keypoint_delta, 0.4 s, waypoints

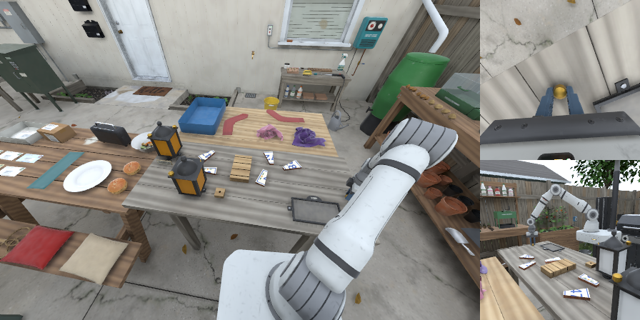R 572 738 450, 1 100 -1, -51 0 -86, 23. Base. Camera 760, 0 72 69, 100 0 0

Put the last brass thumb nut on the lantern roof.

R480450500497500495503500505 B500500500
